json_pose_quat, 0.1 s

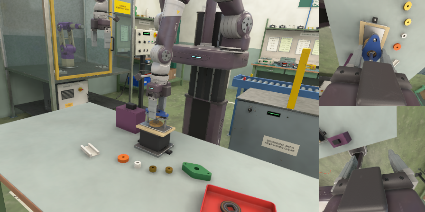R 325 -384 369, 0 -1 -100, 0 -100 1, 94. L 395 62 149, 0 0 -100, 99 10 0, 53. Base. Camera 1006 547 438, -75 -58 -31, -63 77 7
{"right": {"position": [0.325, -0.384, 0.369], "rotation": [0.004, 1.000, 0.000, 0.000], "gripper": 0.094}, "left": {"position": [0.395, 0.062, 0.149], "rotation": [0.001, 0.671, 0.742, 0.001], "gripper": 0.053}, "base": [0.000, 0.000, 0.000]}

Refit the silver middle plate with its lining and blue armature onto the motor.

{"left": {"position": [0.394, 0.063, 0.137], "rotation": [0.002, 0.671, 0.742, 0.001], "gripper": 0.039}}
